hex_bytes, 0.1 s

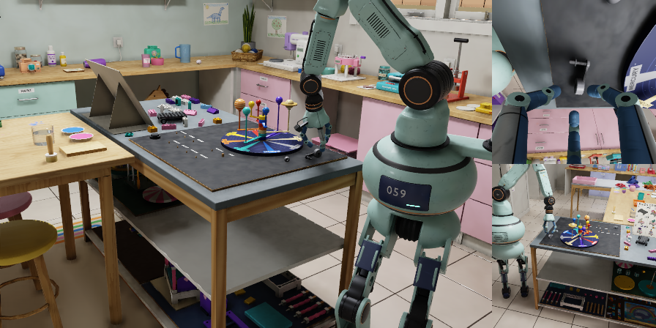R 280 506 1652, 22 94 25, -19 -21 96, 47, tips 0 -32 146, 27 16 146, -27 16 147. Base. Camera 1331, 1 34 94, 100 -2 0

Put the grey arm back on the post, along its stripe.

7EB7FB80A8358A67B0AA1800800800800800800800800800800800800
